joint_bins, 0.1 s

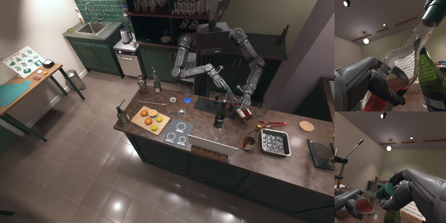R joints 50 24 -56 112 -5 -57 87, 598 28 315, 58 55 -60, 78 -16 61, 42, tips 13 12 104, 20 67 105, 5 66 106, -8 33 55, -18 32 49. L joints 47 35 -54 79 6 -5 76, 701 120 207, 55 -60 -59, -73 0 -68, 70, tips 15 5 104, 16 -83 106, 4 -73 107, -12 -74 104, -23 -79 90. Torso joints 924. Base. Camera 1430 -316 1141, -61 -8 -79, 0 99 -10

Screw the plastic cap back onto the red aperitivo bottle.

142 140 114 121 134 164 108 135 128 128 128 128 128 128 128 128 128 128 128 128 128 128 128 128 128 128 128 128 128 128 175 128 128 128 128 128 128 128 128 128 128 128 128 128 128 128 128 128 128 128
